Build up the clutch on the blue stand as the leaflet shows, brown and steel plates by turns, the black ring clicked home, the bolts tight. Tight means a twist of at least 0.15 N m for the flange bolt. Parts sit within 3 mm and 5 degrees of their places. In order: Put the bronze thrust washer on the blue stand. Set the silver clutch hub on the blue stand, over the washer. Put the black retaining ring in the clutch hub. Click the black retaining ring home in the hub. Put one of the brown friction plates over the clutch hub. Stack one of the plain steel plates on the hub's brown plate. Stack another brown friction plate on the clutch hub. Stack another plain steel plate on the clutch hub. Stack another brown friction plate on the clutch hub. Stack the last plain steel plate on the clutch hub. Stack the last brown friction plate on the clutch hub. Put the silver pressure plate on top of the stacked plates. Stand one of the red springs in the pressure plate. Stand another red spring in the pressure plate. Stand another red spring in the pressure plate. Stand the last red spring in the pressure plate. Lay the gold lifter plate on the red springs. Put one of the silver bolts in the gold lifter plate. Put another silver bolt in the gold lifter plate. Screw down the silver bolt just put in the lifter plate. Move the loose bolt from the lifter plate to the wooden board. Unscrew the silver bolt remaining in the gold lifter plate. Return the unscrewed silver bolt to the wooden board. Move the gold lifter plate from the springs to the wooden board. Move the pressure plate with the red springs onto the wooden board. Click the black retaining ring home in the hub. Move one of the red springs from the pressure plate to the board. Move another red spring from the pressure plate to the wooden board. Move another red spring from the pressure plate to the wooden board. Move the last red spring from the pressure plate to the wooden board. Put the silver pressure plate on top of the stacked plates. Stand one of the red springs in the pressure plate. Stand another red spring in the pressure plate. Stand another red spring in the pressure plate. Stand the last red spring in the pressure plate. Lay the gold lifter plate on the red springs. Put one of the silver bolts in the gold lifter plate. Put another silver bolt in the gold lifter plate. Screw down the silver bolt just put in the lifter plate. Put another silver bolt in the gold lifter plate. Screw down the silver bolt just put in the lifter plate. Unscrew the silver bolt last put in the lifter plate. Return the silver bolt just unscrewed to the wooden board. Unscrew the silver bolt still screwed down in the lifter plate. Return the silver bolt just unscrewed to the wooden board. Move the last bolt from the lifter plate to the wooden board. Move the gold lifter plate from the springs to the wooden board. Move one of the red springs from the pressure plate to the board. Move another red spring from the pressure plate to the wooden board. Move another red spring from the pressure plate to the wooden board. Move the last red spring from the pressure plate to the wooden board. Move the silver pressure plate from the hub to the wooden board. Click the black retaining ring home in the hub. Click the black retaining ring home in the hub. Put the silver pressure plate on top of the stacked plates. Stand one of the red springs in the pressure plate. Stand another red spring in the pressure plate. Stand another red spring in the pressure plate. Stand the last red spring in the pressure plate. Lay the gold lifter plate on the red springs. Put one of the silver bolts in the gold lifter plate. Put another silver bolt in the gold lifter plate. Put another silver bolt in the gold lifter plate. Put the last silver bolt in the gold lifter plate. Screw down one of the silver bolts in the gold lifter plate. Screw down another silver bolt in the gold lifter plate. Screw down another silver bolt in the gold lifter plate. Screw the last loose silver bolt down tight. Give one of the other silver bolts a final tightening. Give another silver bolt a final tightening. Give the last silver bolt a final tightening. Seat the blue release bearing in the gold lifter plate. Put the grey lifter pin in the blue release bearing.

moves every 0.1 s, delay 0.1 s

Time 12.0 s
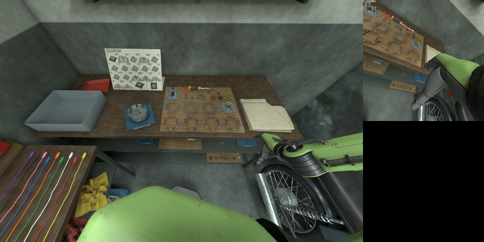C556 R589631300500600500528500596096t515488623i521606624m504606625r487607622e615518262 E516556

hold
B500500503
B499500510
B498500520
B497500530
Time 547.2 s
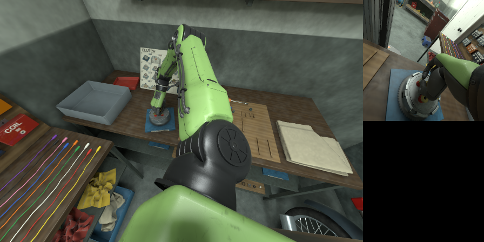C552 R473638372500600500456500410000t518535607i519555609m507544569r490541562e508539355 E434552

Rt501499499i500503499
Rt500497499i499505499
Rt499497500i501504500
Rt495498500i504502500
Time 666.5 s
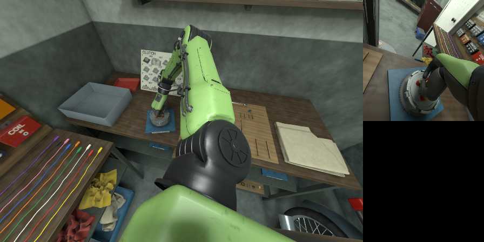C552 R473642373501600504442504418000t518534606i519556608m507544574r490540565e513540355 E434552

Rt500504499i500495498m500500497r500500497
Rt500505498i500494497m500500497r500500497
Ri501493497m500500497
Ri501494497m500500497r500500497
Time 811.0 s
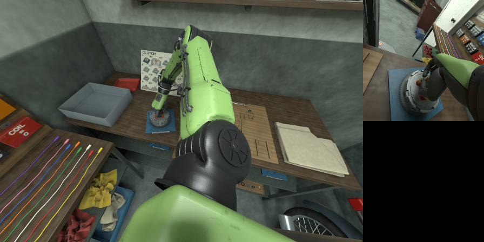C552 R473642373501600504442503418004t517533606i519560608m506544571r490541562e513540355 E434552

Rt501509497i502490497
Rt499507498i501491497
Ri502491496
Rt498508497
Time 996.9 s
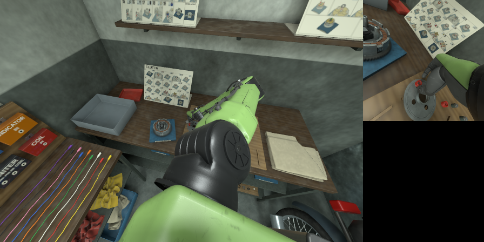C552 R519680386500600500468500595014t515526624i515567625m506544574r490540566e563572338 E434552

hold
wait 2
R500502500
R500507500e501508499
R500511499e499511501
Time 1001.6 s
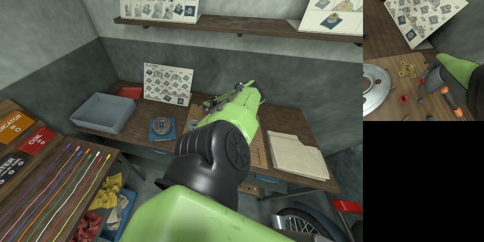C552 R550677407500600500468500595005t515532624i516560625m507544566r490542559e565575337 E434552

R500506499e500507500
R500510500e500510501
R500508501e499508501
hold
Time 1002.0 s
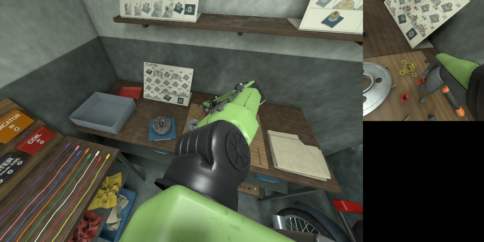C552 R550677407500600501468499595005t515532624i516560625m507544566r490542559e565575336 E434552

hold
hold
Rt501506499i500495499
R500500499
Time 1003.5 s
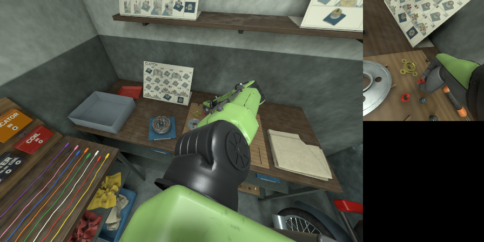C552 R550677407500600501468499595004t516533624i515561626m507544566r490542559e565575336 E434552

R500504500499500500500e500504500
R500503500
R499502500
R499502500
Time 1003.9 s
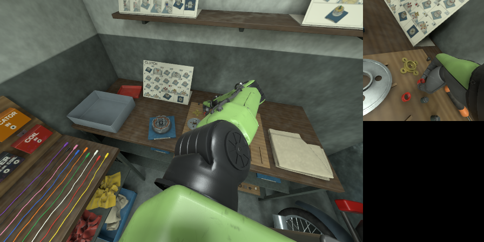C552 R550677407500600500468500595004t516533624i515561626m507544566r490542559e565575336 E434552

hold
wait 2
Rt500502499i501497499
Rt500501500i500499500
Rt500499500i500501500
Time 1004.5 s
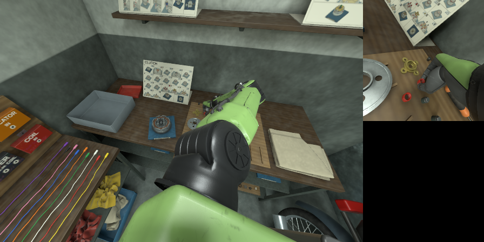C552 R550677407500600500468500595004t516533624i515561626m507544566r490542559e565575337 E434552

Rt500498500i499503500
Rt500496500i499504500
Rt500495500i500506500m500500502r500500501
Ri500504500m500499503r500499504
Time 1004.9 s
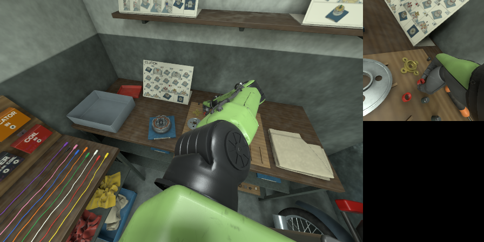C552 R550677407500600500468500595008t516530624i515563626m507544566r490542559e565575337 E434552

Rm500498504r500499505
Rm500498504r500499505
hold
Rm500500502
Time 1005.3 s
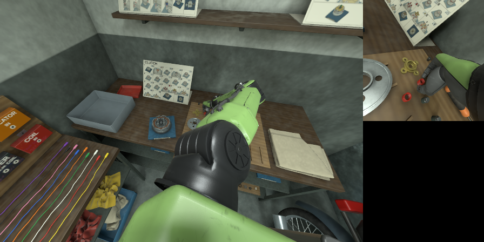C552 R550677407500600500468500595013t516527624i515567626m507542570r490541564e565575337 E434552

Rt499500500m500501502
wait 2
R500495500498500500500m499501501
R500490500496499499500m499501501
R499489501495495499500m500501501
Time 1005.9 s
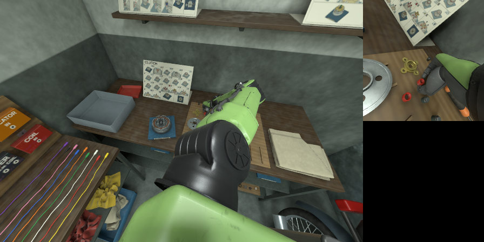C552 R550676407500600499468501595014t515526624i515568626m507543573r490540566e565574337 E434552

R498490500495491499500t500496500i500503500
R497492499497487500500t500489500i500511500
R495493498498484501500
R492494496499482501500
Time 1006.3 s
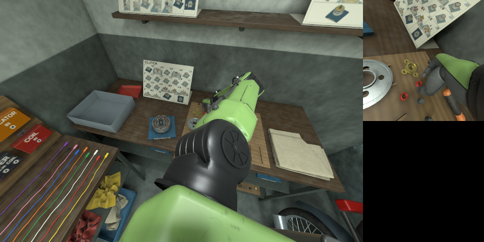C552 R549672407502600493456507590020t515523624i515571626m507544574r490540566e562569340 E434552

R490494496500482501500
R489495495500482501500
R489495493500482501500
R490495492501482501500
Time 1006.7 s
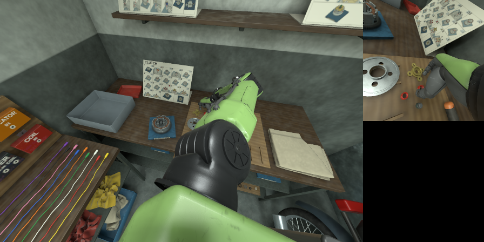C552 R545669405502600493434507575030t515516624i515579626m507544574r490540566e562570340 E434552

R490494490501482502500
R490495488500482502500
R489496488500482501500
R489497487501482501500
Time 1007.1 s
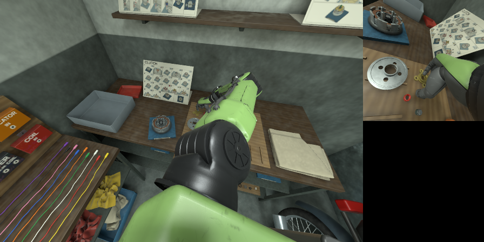C552 R541668402502600494416504554030t515516624i515579626m507544574r490540566e561570341 E434552

R489497486501482501500
R490498485501482501500
R490499484501482501500
R490499482501482501500
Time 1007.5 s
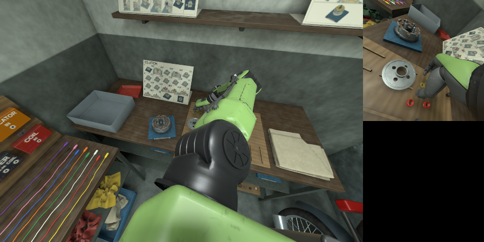C552 R536667396502600497404503529030t515516624i515579626m507544574r490540566e560568342 E434552

R490499482501482501500
R490499483501482501500
R491498484500482501500
R491498485500483500500
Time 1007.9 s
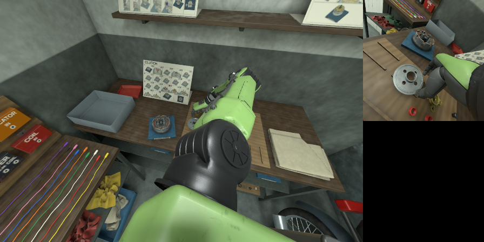C552 R532667389501600499400501502030t515516624i515579626m507544574r490540566e559566343 E434552

R492498487501485500500
R494498489501489501500
R497498492500493500500
R498498495500495500500
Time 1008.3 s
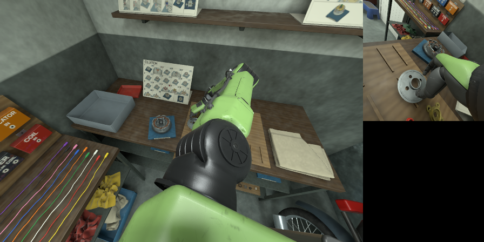C552 R529666383500600500402500480030t515516624i515579626m507544574r490540566e557564345 E434552

R498499497500497500500
hold
hold
R500500499500500500500
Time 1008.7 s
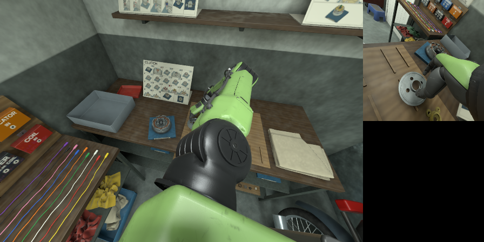C552 R528666382500600500403500475030t515516624i515579626m507544574r490540566e556563345 E434552

hold
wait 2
R500502500
R500508500e500509500
R500514500e500515500
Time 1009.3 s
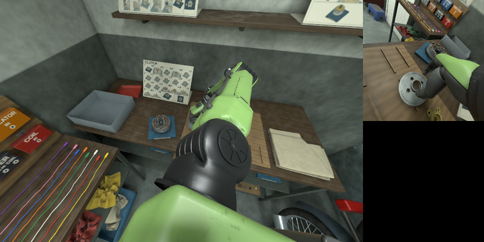C552 R528666382500600500403500475030t515516624i515579626m507544574r490540566e556563345 E434552

R500515500e500516500
R500510501e500511500
hold
hold
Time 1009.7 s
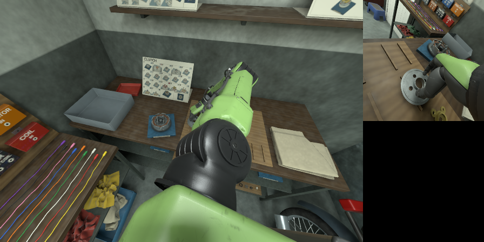C552 R528666382500600500403500475030t515516624i515579626m507544574r490540566e556563345 E434552

hold
hold
hold
hold
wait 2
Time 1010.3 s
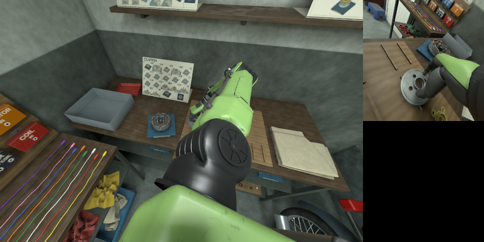C552 R528666382500600500403500475030t515516624i515579626m507544574r490540566e556563345 E434552

hold
hold
R499500500
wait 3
R500502500
R500507500e500508500
R500511500e500512500
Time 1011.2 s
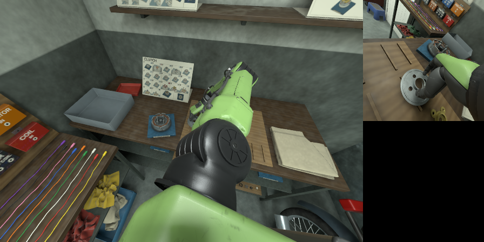C552 R528666382500600500403500475030t515516624i515579626m507544574r490540566e556563345 E434552

R500510500e500510500
hold
hold
hold
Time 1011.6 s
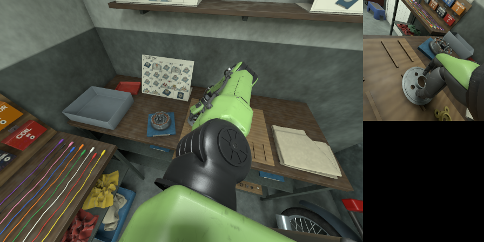C552 R528666382500600500403500475030t515516624i515579626m507544574r490540566e556563345 E434552

hold
hold
Rt500507500i500493500
Rt500505500
Rt500507499i500493499
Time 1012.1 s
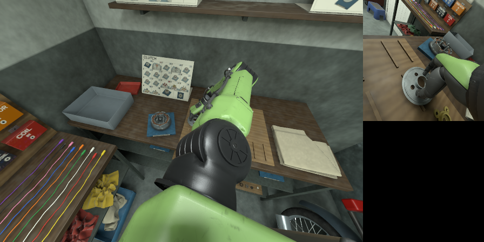C552 R528666382500600500403500475029t515517624i515577626m507544574r490540566e555563345 E434552

Rt501513498i501488497m500500497r500500497
Rt502519496i502483495
Ri502484496m500500497r500500497
Rt501517496m500500497r500500497
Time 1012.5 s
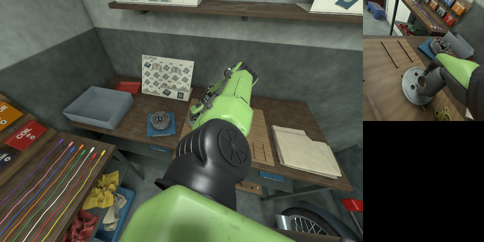C552 R528666382500600500403500475019t515523624i515571625m507544572r490541563e556563345 E434552

Rm500500497
Rm500500497r500500497
Ri502484496m500500497r500500497
hold
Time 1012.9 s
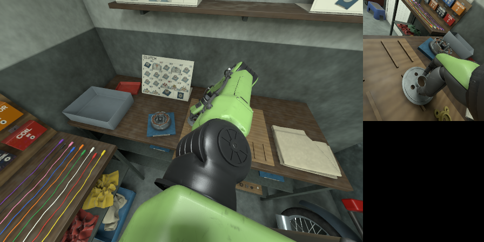C552 R528666382500600500403500475019t515523624i515571625m507544568r490541560e556563345 E434552

Rt501515497i501485497m500500497r500501498
hold
Rt501514497i501486497m500501497r500501498
Ri502487497r500501499
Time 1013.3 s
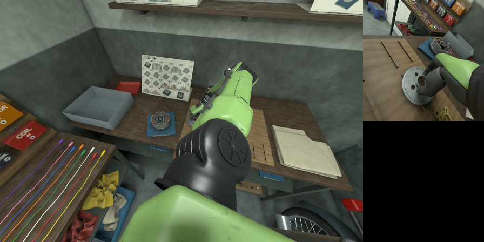C552 R528666382500600500403500475019t515523624i515571625m507544565r490541557e556563345 E434552

hold
Rt501513497r499501499
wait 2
R500499500
R500498500
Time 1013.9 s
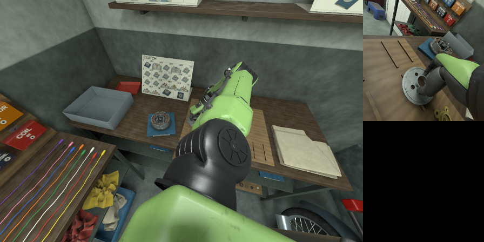C552 R528666382500600500403500475020t515523624i515571625m507545563r489543555e556563345 E434552

R499496500e500497500
R499495500e501496500
R500495499e501496500
R500496499e501497500
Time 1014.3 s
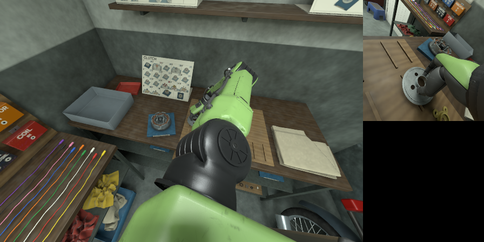C552 R528665382500600500403500475020t515523624i515571625m507545563r489543555e555563345 E434552

R500496500e501497500
R500496500e500497500
hold
hold
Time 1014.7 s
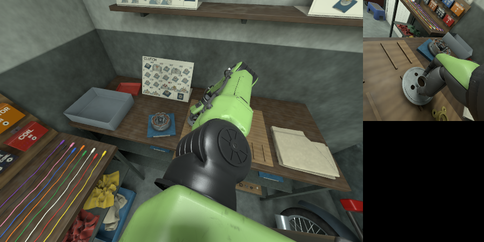C552 R528665382500600500403500475020t515523624i515571625m507545563r489543555e555563345 E434552

hold
Rt501507499i501494499
hold
Rt500504500
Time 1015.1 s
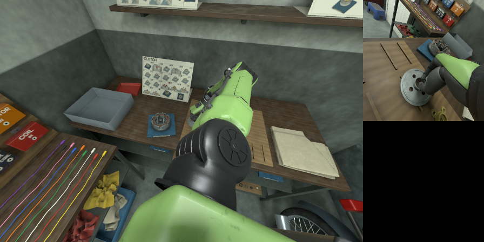C552 R528665382500600500403500475000t516536621i517558622m507545563r489543555e555563345 E434552

Ri500498500
hold
hold
hold
Rt499487503i498512503m499499511r501497511
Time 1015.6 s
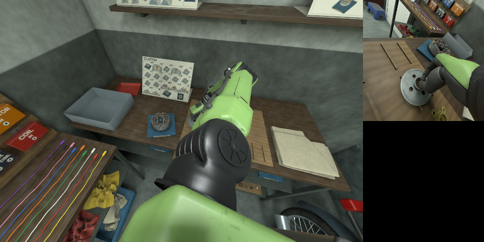C552 R528665382500600500403500475000t516540621i517555622m507545563r489543555e555563345 E434552

Ri498513503
hold
Rm500500502
Rt500498500m500500501
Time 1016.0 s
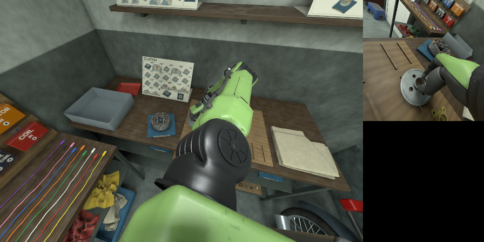C552 R528665382500600500403500475013t515527624i515567625m506543573r490540566e555563345 E434552

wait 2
Rt500496501i499505501
Rt500485502i499518502
Rt500474502i499526501
Rt501470499i500531497
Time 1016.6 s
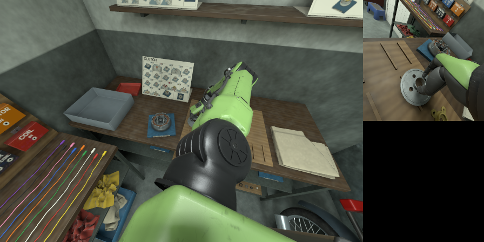C552 R528665382500600500403500475022t515522625i515574627m506543574r490540566e555563345 E434552

Rt501478497i501521496
Rt500486496
hold
hold
